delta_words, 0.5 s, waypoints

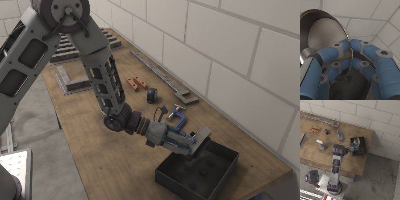R 131 575 609, 93 32 -19, -5 -39 -92, 0, tips 18 -6 146, 18 6 146, -18 6 146, -18 -5 145. Base. Camera 1623, 0 55 84, 100 0 0

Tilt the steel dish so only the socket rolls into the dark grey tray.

R left 1 down 1 tipaway 0t503531478i497460471m497465478r498540466 B500500500
